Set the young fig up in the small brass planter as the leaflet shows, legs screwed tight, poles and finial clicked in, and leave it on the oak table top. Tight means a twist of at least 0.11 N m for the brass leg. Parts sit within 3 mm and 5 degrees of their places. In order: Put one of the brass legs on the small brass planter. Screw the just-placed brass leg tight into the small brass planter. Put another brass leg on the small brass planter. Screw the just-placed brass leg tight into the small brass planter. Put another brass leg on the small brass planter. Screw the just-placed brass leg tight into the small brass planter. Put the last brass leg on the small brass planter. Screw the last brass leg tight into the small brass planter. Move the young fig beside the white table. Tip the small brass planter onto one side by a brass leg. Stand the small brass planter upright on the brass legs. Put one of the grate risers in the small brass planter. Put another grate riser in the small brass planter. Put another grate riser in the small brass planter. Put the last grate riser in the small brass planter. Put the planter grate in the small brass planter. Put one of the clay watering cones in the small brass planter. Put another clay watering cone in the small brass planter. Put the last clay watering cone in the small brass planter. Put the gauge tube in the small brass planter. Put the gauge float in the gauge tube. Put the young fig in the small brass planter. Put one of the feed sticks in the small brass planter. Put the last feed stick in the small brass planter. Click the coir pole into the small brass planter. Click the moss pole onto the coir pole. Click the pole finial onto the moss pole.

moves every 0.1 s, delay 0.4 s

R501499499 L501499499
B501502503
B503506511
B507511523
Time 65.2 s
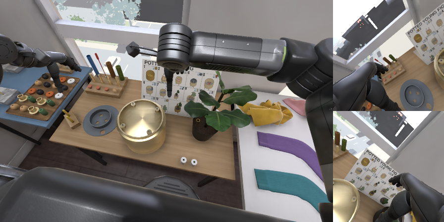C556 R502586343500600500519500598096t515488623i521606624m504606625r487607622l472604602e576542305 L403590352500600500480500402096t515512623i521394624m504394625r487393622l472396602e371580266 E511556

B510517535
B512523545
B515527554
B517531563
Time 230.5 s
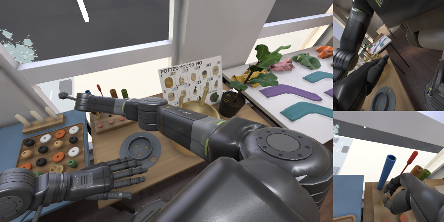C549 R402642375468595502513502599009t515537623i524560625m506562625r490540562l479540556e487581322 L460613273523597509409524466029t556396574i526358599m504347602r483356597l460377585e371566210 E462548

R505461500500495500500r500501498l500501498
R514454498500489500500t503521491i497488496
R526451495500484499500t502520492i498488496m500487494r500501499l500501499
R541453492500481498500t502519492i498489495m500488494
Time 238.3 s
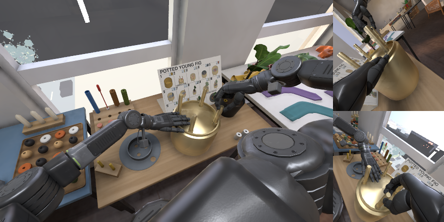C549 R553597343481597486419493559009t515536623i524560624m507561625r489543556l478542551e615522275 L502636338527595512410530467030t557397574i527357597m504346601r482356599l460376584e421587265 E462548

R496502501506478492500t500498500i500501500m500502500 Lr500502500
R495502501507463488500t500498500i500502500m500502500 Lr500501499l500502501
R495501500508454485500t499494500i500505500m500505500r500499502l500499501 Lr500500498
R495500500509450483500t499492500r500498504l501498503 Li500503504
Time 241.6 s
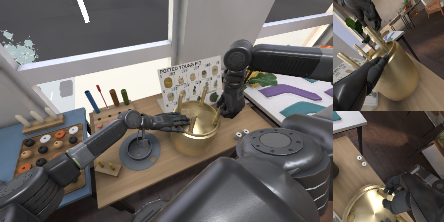C549 R552599343478591536548542423013t515534624i524561625m506565626r490540564l479540558e610533303 L502636338528595511410530467030t557397574i526357597m504347602r482354597l460376584e421587265 E462548

R496499502501555500500t503527488i497486494r500500497l501501498e502499495 L496511499r500502504l499502502
R496499503501556500500t503525489m500483493r500501497l500501498 Lt494498500r500501502l499501500
R497499503502556500500t503524490i497487495m500484493l500501498 Ll499502501
R497499504502555500500r500501498l500501498 Lr500501500l499501500
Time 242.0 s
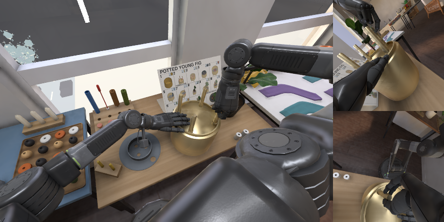C549 R553599343509591540481541411012t515535624i524560625m506565625r490540560l479540555e609533303 L502636338527595512410530468029t556396574i526357598m504347602r482354596l460377585e421587265 E462548

R498499504501555499500t503523490 Ll499502501
R499499504501555499500r500501499 Li501501501m503514513l499501500
R499499504501555499500 Ll499501499
R500499504501555499500 Lm504514513l499501499
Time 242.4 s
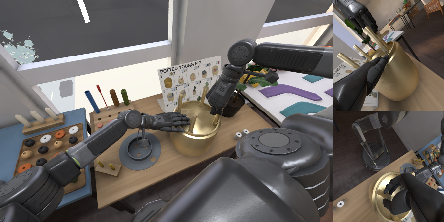C549 R553599343535591522423541451012t515535624i524560625m506565626r490541557l478541552e610531301 L502636338527596512410529468029t556396574i527357598m504347603r482355598l460377585e421587265 E462548

R501499504501555499500i498487495r499501499e501490489 L496511498l499501499
R501499503500555498500 Ll499499497
R502499503500555499500 Lt494497500l498499496
R502500502500554499500 Li500501501m504514513l498499497
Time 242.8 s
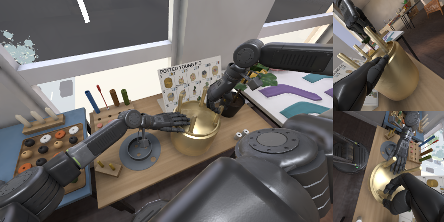C549 R553599343540591490411541520013t515535624i524560625m506565626r490542556l478542551e611526296 L502636338527596512410529468029t556396574i527357597m504347602r482355597l460377585e421587265 E462548

R502499501499555499500 Li500501501l498498495
R502499501499555499500 Lt492497500l499498496
R502500500499555499500e497494501 Ll499498495
R502499499499555499500 Lt491498501r500501501l499498495
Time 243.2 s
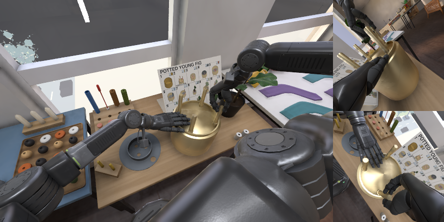C549 R553599343521591465452541577012t515535624i525560625m506565625r490542556l478542551e611521292 L502636337527596511410529467029t556396574i527357597m504347602r482355597l460375583e421587265 E462548

R501499499498555499500 Lt490498501r500501502l499498495
R501500499498555500500 Lt492498501l499498495
R501500498499555500500 Lt493498501l499498494
R500499498499548500500 Lm504516515r500501501l499498494
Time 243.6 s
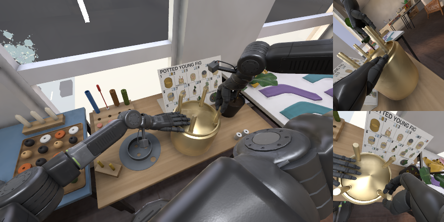C549 R553599343494591459512541590012t515535624i525560625m506565625r490542556l478542551e610517292 L502636337527596511410529467029t556395573i527356596m504346601r482355597l459374581e421587265 E462548

R499499498499538500500t501516494i497492497m499488495 L497510499l500501500
R499499499499523501500t502517493m499487494 Lt494499502l501502503
R499499499499510501500t502516494m500488495 L497510499i500502503r500501501l501502503
Rt502520492i498489496m500486494r500501500 Ll501502502
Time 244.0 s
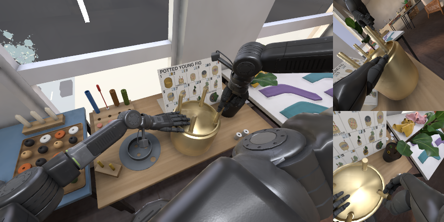C549 R553599343465591478576541550012t515535624i525560625m506565625r490542556l478542551e607516295 L502636337527596511410529467030t556396574i527356596m504346601r482355597l459373579e421587265 E462548

R498499500t503525489i497487495m500484493 Lm503516515l501502503
Rt503529487i497485494m499482492 Li500501501m503516515l500502502
R498499500499500501500t502521492i498489497m500487495
R498499500499503501500t501506498i500497499m500496498 Ll500502501
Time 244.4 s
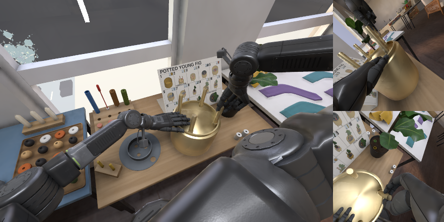C549 R552599343461591486585541532013t515534623i524560625m506565625r490543556l478542551e607516296 L502636337527596511410529467030t556396574i527356597m505346601r482355597l460375583e421587265 E462548

Rt500499500i500501500m500501500 Ll500502502
R498499500500491501500t500498500i500502500m500501500 Li499501501m503516514l499502501
R498500501500477501500t500498500i499502500m500502500e504502494 Lt494499500l499502501
R498500502500462500500t500498500i500502500m500503500 L497511498l499502500
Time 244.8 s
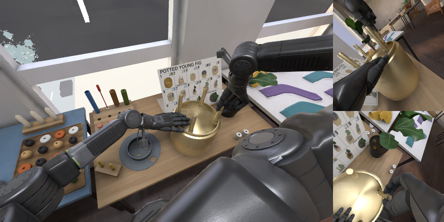C549 R552599343461591486586541530013t515534624i525560625m506565625r490543556l478542551e607516297 L502636338527596511410529467030t556396575i527357597m505347602r482356598l460376584e421587265 E462548

R497500502500450500500t500496500i500503500m500504500 Lt492498500l499501500
R497499502500446500500t500497500i500502499m500501500 L496511499t494499500i500501500m504515513r500499500l499500498
R497499502500445500500 Lt496499500l500499497
R496499502500445500500 Lm504514513l500499497
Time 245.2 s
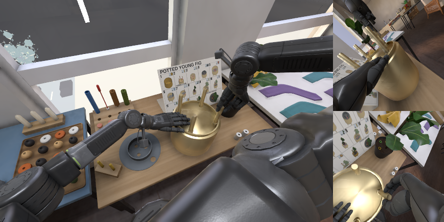C549 R552599343466591475573542554019t515532624i525564626m506567625r490543556l478542551e608517295 L502636338527596511410529468030t556397575i526357598m504347603r482356598l460377585e421587265 E462548

R496500501500444500500t500499500i500501500r500499501l500499501e504508497 Lt497499500m504515514r500499499l499498496
R496500500500445500500r500498502l500499502e504511499 Lt491497500i501500500r500499498l499499496
R497499500500445500500t500498501i499501501r500499503l501498503e504511501 Lt497498500m503515514l499498495
R497499500500445500500r500499507l501498506 Lt496498500i500499500l499498495
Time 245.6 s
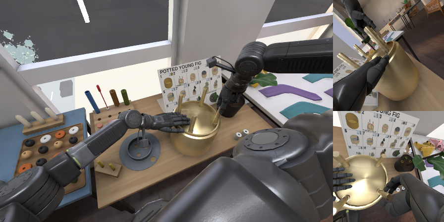C549 R552599343494591458514542590023t515529624i525566625m506568625r490543556l478542551e609517293 L502636338527596511410529467030t556397574i526357597m504347602r482355597l460376584e421587265 E462548

R497500499500445500500 Lt493498500r500500499l499498495
R497500498500444500500t500499500r500499504 Lt490497500i499501502r500501501l499498495
R498499498500445500500r500500502l500500502 Li500501501r500500499l499498495
R499499499500446500500r500500502 L497510499t492497501m503516515l499498494
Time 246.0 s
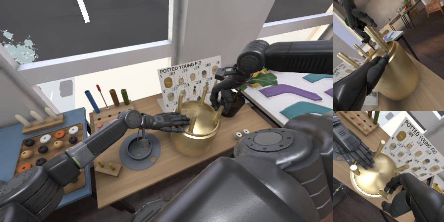C549 R553599343525591466446542573026t515527624i524567626m506568625r490541560l479539555e610521294 L502636338527596511410529467030t557396574i527356596m505346601r483355598l460374582e421587265 E462548

R499500499500445500500 Lt490497501r500499498l500499497
R499500499500445500500 L497510499t491497501i500501501l501501502
R500500498500444500500e499513509 Ll501502503
R500499498500444500500 Lt492498501r500500498
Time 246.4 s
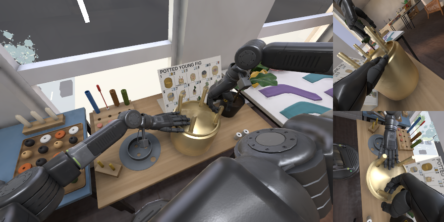C549 R553599343542591494410542513027t515526624i524567626m506568625r490541565l479539559e611526297 L502636338527596511410529467030t556396574i527356596m504346601r482355598l459373580e421587265 E462548

R500499499500445500500 Li500501502r500499497l500501501
R501500500500446500500 Lt491498501m503517516r499499496l500501501
R501500500500445499500 Ll500502503
R501500500500445499500 L497510499r500499496l500502502
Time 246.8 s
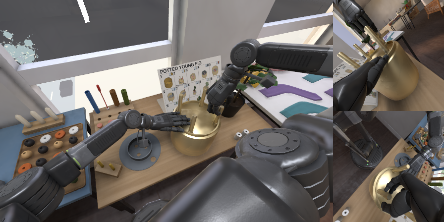C549 R553599343533591526428542444027t515526624i524567626m506568625r490541566l479539559e611530300 L502636337527596511410530467030t556396574i527356596m504346601r482355598l460375583e421587265 E462548

R501500501500445499500 Lr501501502l500502502
R501500501499446500500 Lr500500501l500504504
R501499502499447500500 Lm504517515r500501503l500505505
R501499502500458499500e502502498 Lr500501502l500502501
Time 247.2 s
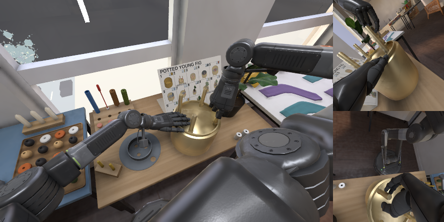C549 R553599343505590543489543410027t515526624i524567626m506568625r490541566l479539559e610532303 L502636337527596511410530467030t555396574i527356597m504346601r482354594l460375583e421587265 E462548

R500499501500469499500 Li500501500l499501500
R498500501500484500500 Li500499498l499501499
L496511499i500499499m504515514l499501499
Li500500499l499501499
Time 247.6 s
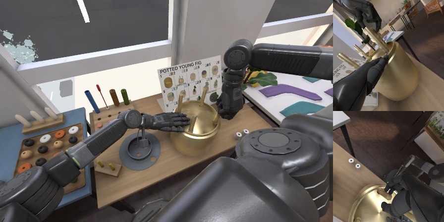C549 R553599344478591536547542422027t515526624i524567626m506568625r490541566l479539559e610532303 L502635338527596512410530468029t555396575i527357597m504347603r482354596l461377586e421587265 E462548

Lt492497500i500501501l499501499
Ll499501498
Lm505515514l499500498
L497510499t490497500m505515514
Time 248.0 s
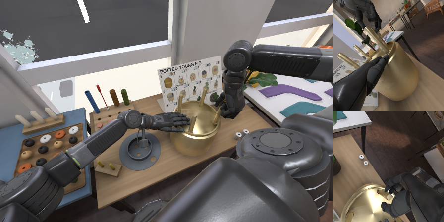C549 R552599343471591531562543434027t515526624i524567626m506568625r490541566l479539559e610533302 L502636338527596512410529468030t555396575i527356596m504347603r482355597l460377585e421587265 E462548

R499500501 Lt489497500m504515514l500499499
Lt490497501m504515514l501500501
L497510499t492498501l501500502
Lm504516515
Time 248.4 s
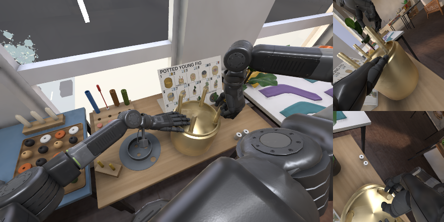C549 R552599343471591531561542433027t515526624i524567626m506568625r490541566l479539559e610533302 L502636338527596511410529468030t555396574i527356596m504346601r482355597l459377584e421587265 E462548

Lt493498501i500501502m504517515r500501501
Ri500499500 Ll500501500
R499499501500498500500t500505500i500494500m500494500 Lt493499501i500501501m504517515r500501501l500502502
R499499501500495500500m500490500 Lt490498501i500502502l499501500
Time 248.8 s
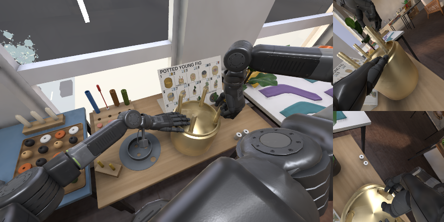C549 R552599344471591531561542433027t515526624i524567626m506568625r490541566l479539559e610533302 L502636337527596511410529467030t555396574i527356596m504346601r482355597l460375583e421587265 E462548

R499499501500495499500t500505500i500499500m500498500 Lt493499501r500501502l500502502
Rt500504500i500500499m500501499 Lt492498501i500501500m504517515l500501501
R498500502500506500500t500504500 Lt491498501
R498500501500517500500t500502499i500496499m500496499 Lm504517515r500502502
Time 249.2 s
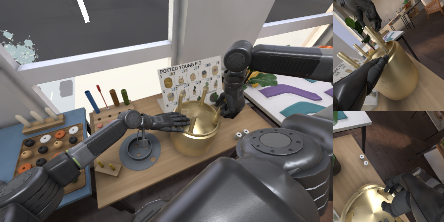C549 R552599343470591530563542435020t515529624i524564626m506566626r490541566l479539559e610533302 L502636337527596511410529467030t555396574i527357597m504346601r482355597l460377584e421587265 E462548

R497500500500532500500t501512496i499491498m500490497r500500498l500500498 Li500500499r500503503
R496500500500545500500t502522491i498487496m500485495r500500497l501500497 Li500500499m504517516r500502502
R496499501500553500500t503528488i497486495m500482493r500500497 Lt491497500i500500499r500501500
R495499502500554500500t504529487i497486495m499481492r500500497l501501497 Li501500498
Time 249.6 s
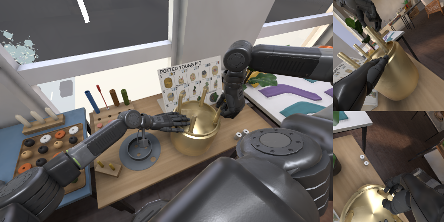C549 R553599344473591533558542430017t515533624i524564625m506567626r490541566l479539559e610533303 L502636337528596511410530467030t555396575i527357598m504347602r482355598l460378585e421587265 E462548

R495499502501555500500r500500497 Li501499497
R496500503502555500500m499480491r500500497l500500498e503498494 Lt492498500i501498496m504517515
R496500503502555500500r500500497l500500498 Li501498495r500500501
R496499504502555500500 Li501497494
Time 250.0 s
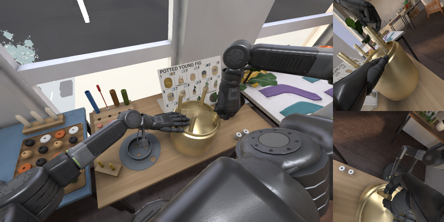C549 R553599343501591541499541409012t515536623i524561625m506566626r490541562l479539556e609533304 L502636338528596511410530467029t555396574i526357598m504346602r482356597l460378585e421587265 E462548

R497499505502555500500t502527487r500501497l500501498 Lt491497501i501497494m504518516r501501502
R498499505502555500500 Lt493498501i501497493
R498500505501555500500 Lt492498501i500497495r501501501
R499500506501556499500m501482492r500501499l500501499 Lt493498501i500502501
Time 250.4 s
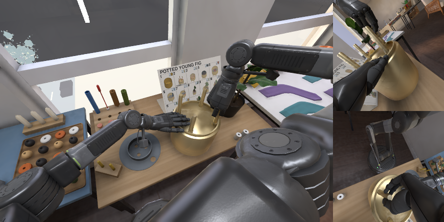C549 R553599343531591528435542437012t516536624i523561625m505565626r490540559l479540553e610532302 L502636338527596511410529467030t555396574i527355596m504346601r482355597l460377585e421587265 E462548

R500499506501556499500e501490489 Lt492498501i499503505r500501501l500500501
R500499505501556498500t500526488r499501499l500501499e501490490
R501499504501555498500 Lt493498501i500502503m504519517
R502499504501555498500 Ll500500501
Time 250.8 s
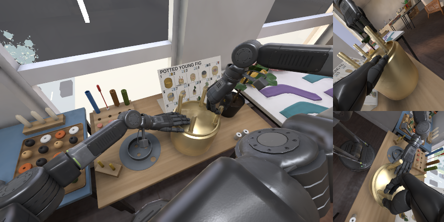C549 R553599343541591498409541502012t517536623i523561625m505565626r490542557l478541552e611527298 L502636338527596511410529467031t555396574i527353591m504346601r483355597l460377585e421587265 E462548

R502500503500555499500 Li500501501l500501501
R502499503500556499500 Lt490497500r500501501l500502502
R502499502499556499500t500526488i498487495m500483492r500501500e497492499 L497511499
R502500501499555499500t499522491i498490496m500485493 Lt491498500r500501501
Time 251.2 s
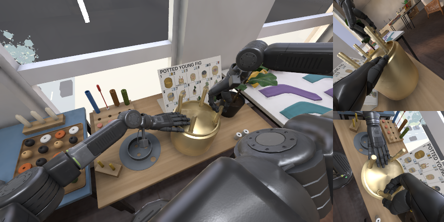C549 R553599343528591470437541566012t516535624i524561625m506565626r490542556l478542551e611522294 L502636338527596511410529467030t555396575i527356596m505346601r482355597l460376584e421587265 E462548

R502500501499554499500t500524490i498489496m500483493 Lt493498500l499502502
R502499500498555499500t501526489i498489496m499483492 L497511499l499501501
R502499499498556500500t501527488m499482492 Lt492498500l499502502
R501500499499556500500 Lt492498500m504518515l499501501
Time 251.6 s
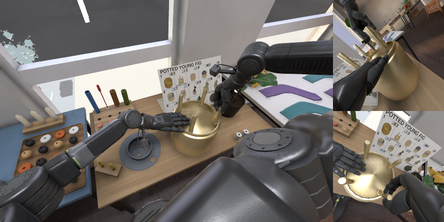C549 R553599343498591459503541591012t515535624i524560625m506565626r490543556l478542551e610518292 L502636338527596512410529468029t555396575i527356597m504347602r482356598l461376585e421587265 E462548

R501500499499549500500 Lr500500499l499502501
R500500499499538501500t501522491i498492497m501484493e499504506 Lt494498500l499502501
R500500499499523501500t501519493i498494498m501486494 L496510499m504517515r500499499l499501500
R499499500499510501500 Lr500499500l499501499
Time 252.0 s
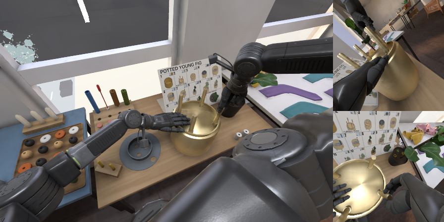C549 R553599343469591473567541562012t515535623i524559624m505565626r490543556l478542551e608516295 L502636338527596512410530468030t555396575i527357597m504347603r482356598l461377585e421587265 E462548

Rt501518493i498495498m499487494 Ll498501499
Rt502521492i498493498m499485494 Lt492497500l498500498
Rt501518493i498494498m500487494 Lt491497500m504516514l498500497
Rt501515495i499495499m500490496 Ll498499497
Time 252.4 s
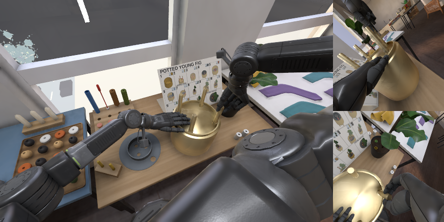C549 R553599343461591486585541532013t514534624i524559624m506565626r490543556l478542551e607517297 L502635338527596512410529468030t556397575i527357597m504348603r482355597l460377585e421587265 E462548

R499499500500503501500t500504499i500499500m500497499 L497510499t492497500l499498496
Rt500499500i500501500m500501500 Lr500500499l501500500
R499500500499492501500t500499500m500502500 Ll502501503
R498500501499477500500t500498500i500502500m500502500 Lt490497500m503517516r500501500
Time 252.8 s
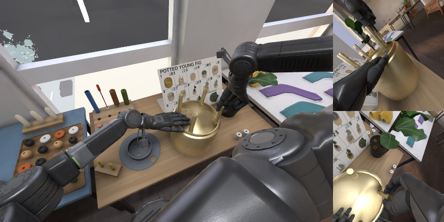C549 R552599343461591485585541532013t514534624i524560625m505565626r490543556l478542551e607517297 L502636337527596511410529467030t555396574i527356596m505346601r482355597l459377584e421587265 E462548

R498500501500462500500t500498500i500503500m500503500 L497510499
R497499501500451500500t500496500i500504500m500503500 Lr500500501l500502502
R497499502500446500500t500497500m500501500 Lt492498501i500501502m503518517r500499499
R497500502500445500500i500502500 Lr500500501
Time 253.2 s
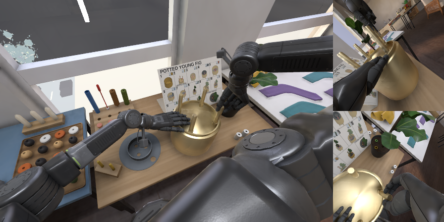C549 R552599343463591480580542542017t514532624i524561625m505567626r490543556l478542551e608517296 L502636337527596511410529467030t556396574i527356596m505346601r482355596l460376584e421587265 E462548

R497500502500445500500 Li500501501
R497499501500445500500t500498500r500498503l501498504e505508497 Li499504504m503518516
R496499500500444500500t501498500i500501500m501499500r500497504l500499503 Li500502501m503517516r500501501
R496500500500445500500r500500505l501498506 Lt493498501i500501500m503517516
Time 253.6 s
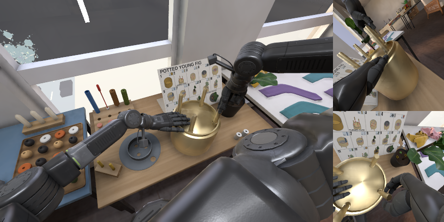C549 R553599343486591460531542585023t514528624i524565625m505569626r490543556l478542551e609517293 L502636338527596511410529467030t555396574i527356596m504346601r482354596l460377585e421587265 E462548

R496500500500445500500i499501500r500500503l500499503 L497511499i500500499m503518515
R497499500500445500500t500499500l500500503 Li500500499m503517515
R498500498500445500500r500500502l500500502 Li500500499
R499500498500445500500r500500502 Li500500498m503517515
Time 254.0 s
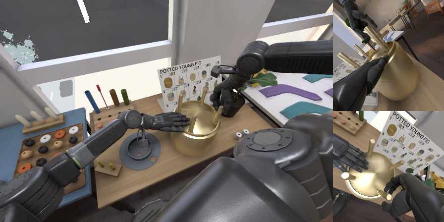C549 R553599343518590462461543582025t515527624i524567625m506568626r490541560l478540555e610520294 L502636338528595511410530467029t555396575i527357598m504347602r482355597l460377585e421587265 E462548

R499500498500444500500r500500502l501500502 Li500500498
R499499499500445500500r500500502e501515509 Lt492498500i500500498
R499499499500445500500l501500501 Li500500497
R499499499500445500500r500499501 Lt493499500i500499496
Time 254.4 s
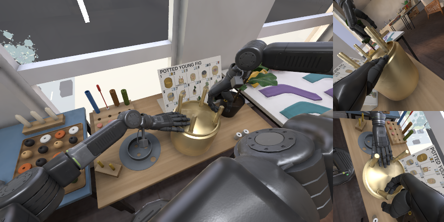C549 R553599343540591486414542530026t515526624i523567625m506568626r490541563l478539558e611525296 L502636337528595511410530467029t555396575i527357598m504347602r482355597l460377585e421587265 E462548

R500500498500445500500r500499501 Lt492498500i500500497
R501500499500445500500 Lt493498500i500500499
R501500500500445500500 Lt495499500i500501502l501501501
R501500500500445499500 Lm503518516
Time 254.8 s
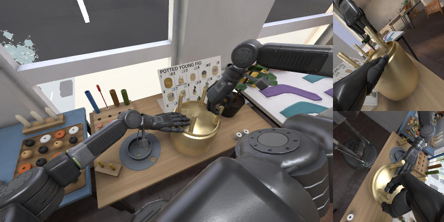C549 R553599343539591515415542468027t515526624i523568625m506568626r490541565l479539560e611529299 L502636337528596511410530467030t555396574i527356596m504346602r482355597l460377585e421587265 E462548

R501500500500445499500 Lt495499501i500501503
R501499501500446499500 Lt497499501i500500502r500501501
R501499501499445500500e501506501 Ll500501501
R501500502499448499500m500500499 Lt495499501
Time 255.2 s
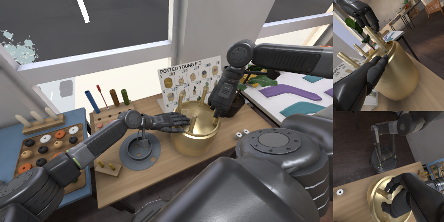C549 R553599344512591541472543414027t515526624i523568625m506568626r490540566l479539560e610532302 L502636337527596511410529467030t555396574i527357595m504346601r482355597l461377585e421587265 E462548

R500500502500458499500 Lt493498501i500500499m503519517
R500500501500469500500 Li500499499l499501501
R499499501500484500500 Li500501500m502519517
Lt491497501i500501502
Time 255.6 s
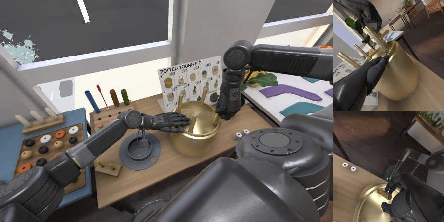C549 R553599344481591538540542419027t515526624i523567625m506568625r490540566l479539560e610534303 L502636338527596511410529467031t556396574i527356596m505346601r483355597l461378586e421587265 E462548

Lt492498501i500501501
hold
R499500501500500500500i500501500 Lt494498500
R499500501500498500500t500505500i500495500m500495500 Lt493498500i500501500
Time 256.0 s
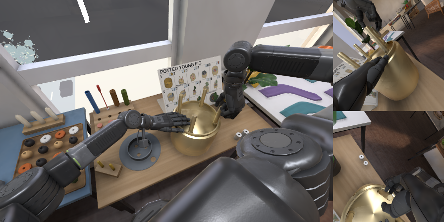C549 R552599344471591531562542434027t515526624i523567625m506568625r490540566l479539560e610533302 L502636338527596511410530467030t555396574i527356596m504346601r483355597l460378586e421587265 E462548

R499500501500495500500t500507501i500493501m500493501 Li500499499l500500501
R499499501500495500500t501506499i500498499m500498499r500500499l500500499
Rt501504498m500499498r500500498l500500498 Ll500499500
R498500502500506500500t501509497i499494498m500493497r500500497l500500497 Li501500499l500500499
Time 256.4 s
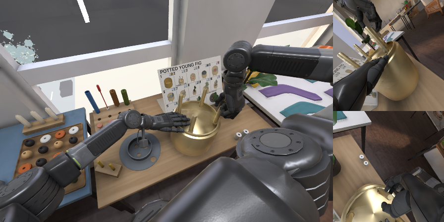C549 R552600344471591531562542434026t515526624i523568625m506568625r490540566l479539560e610533303 L502636338528595511410530467030t555396575i527357597m504347602r482355597l460378586e421587265 E462548

R498500501500518500500t500509498m500491498 Li501499498l500501501
R497499500500532500500t500509498i499493499r500500497l500500498 Li500500499
R496500501500545500500t501511497m500491498l500501498 Ll500502502
R495500501500552500500t502512496m499490497r500501498 Lm504518516l500501501
